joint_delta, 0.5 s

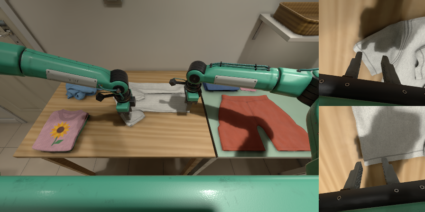R joints 82 38 -96 106 82 -81 -21, 544 -147 51, -1 1 -100, 100 -1 -1, 40. L joints 103 36 -123 117 -91 63 169, 486 150 56, -1 0 -100, 100 0 -1, 40. Torso joints 570. Base. Head 0 53. Camera 130 0 592, 60 0 -80, 0 -100 0

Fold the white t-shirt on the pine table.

R488505494507484511505493 L475506500531457499541500 B500500500 E499500
